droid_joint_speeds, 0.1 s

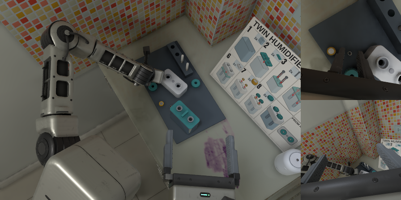R joints 79 12 -33 122 -118 71 41, 363 80 544, 40 91 -10, 89 -41 -17, 110. L joints -53 109 14 110 -129 51 107, 394 478 41, 29 36 -89, 78 -63 0, 27. Torso joints 471. Base. Camera 258 -7 1108, 8 34 -94, 93 -36 -5

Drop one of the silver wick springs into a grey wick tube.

[0.00, 0.00, 0.00, 0.00, 0.00, 0.00, 0.00, 0.00, -0.16, 0.07, 0.05, -0.09, -0.03, -0.10, 0.07, 0.76, 0.000, 0.000, 0.000, 0.00]
